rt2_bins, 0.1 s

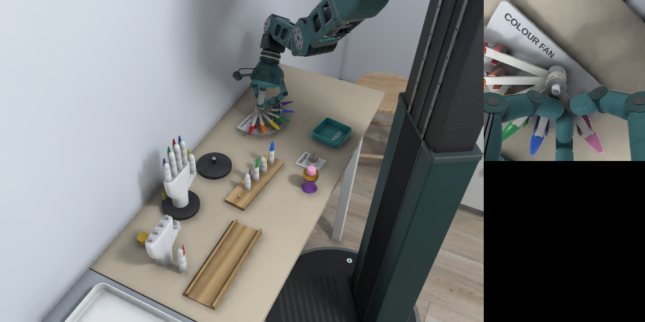R 218 -395 44, 0 -3 -100, -44 -90 3, 8, tips 0 -11 135, 14 8 137, -9 5 135. Base. Camera 395 846 997, -6 -72 -69, -100 8 0

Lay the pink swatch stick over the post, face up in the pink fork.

0 128 128 128 128 128 128 255 128 128 128 128 128 128 128 128 128 128 128 128
